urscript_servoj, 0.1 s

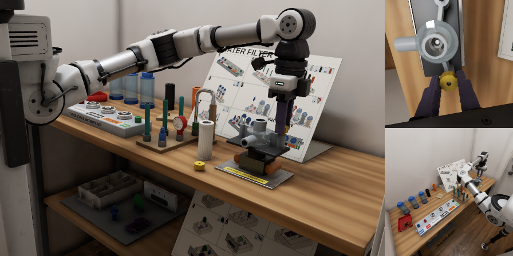R joints 5 105 80 84 76 102 -9, 610 -415 126, 0 0 -100, 99 13 0, 24. Torso joints 550. Base. Camera -128 -759 365, 73 61 -31, 65 -76 5
servoj([0.0832, 1.8284, 1.3885, 1.4577, 1.3281, 1.7743, -0.1527])
rq_move(198)
set_torso([0.550])
set_base([0.000, 0.000, 0.0000])

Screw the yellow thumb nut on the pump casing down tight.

servoj([0.0894, 1.8074, 1.3652, 1.4609, 1.3589, 1.7948, 0.3593])
rq_move(223)
set_base([0.000, 0.000, -0.0002])
